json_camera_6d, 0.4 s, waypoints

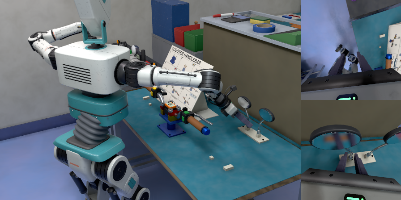R 496 119 1821, 74 59 33, 12 36 -92, 28. L -312 -187 2100, 16 95 27, 95 -22 22, 49. Base. Camera 930, -5 -91 -41
{"right": {"position": [0.496, 0.119, 1.821], "rotation": [0.662, -0.723, -0.197, 0.123, 0.364, -0.923], "gripper": 0.028}, "left": {"position": [-0.312, -0.187, 2.100], "rotation": [-0.272, -0.223, 0.936, 0.950, -0.219, 0.223], "gripper": 0.049}, "base": [0.000, 0.000, 0.000]}

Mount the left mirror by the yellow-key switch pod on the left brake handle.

{"right": {"position": [0.495, 0.116, 1.820], "rotation": [0.664, -0.720, -0.203, 0.121, 0.371, -0.921], "gripper": 0.000}, "left": {"position": [-0.312, -0.187, 2.100], "rotation": [-0.272, -0.223, 0.936, 0.950, -0.219, 0.223], "gripper": 0.049}, "base": [0.000, 0.000, 0.000]}
